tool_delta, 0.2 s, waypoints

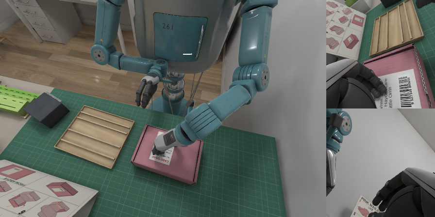R -69 466 299, -28 37 -88, -20 -92 -32, 13, tips 15 33 124, 21 60 125, 4 61 126. L 25 538 159, 14 99 3, 96 -14 25, 35, tips 16 -21 124, 21 -70 125, 4 -72 125. Base. Camera 630, 1 86 52, 100 -1 0

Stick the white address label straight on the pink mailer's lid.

R500500500t500500500i500500500 L512510496498500500503i500496501m500499501 B500500500
